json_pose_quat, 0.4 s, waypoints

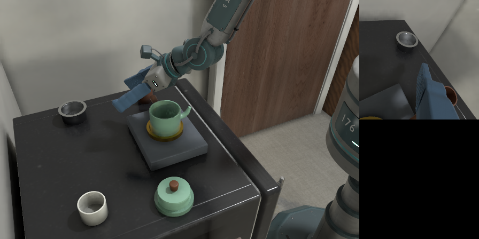R 700 -278 128, 65 -51 -57, -57 -82 8, 90. Base. Camera 792 487 635, -23 -74 -64, -96 29 0
{"arm": {"position": [0.700, -0.278, 0.128], "rotation": [0.173, 0.850, -0.249, 0.432], "gripper": 0.090}, "base": [0.000, 0.000, 0.000]}

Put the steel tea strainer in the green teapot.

{"arm": {"position": [0.830, -0.369, 0.092], "rotation": [0.182, 0.858, -0.251, 0.409]}}
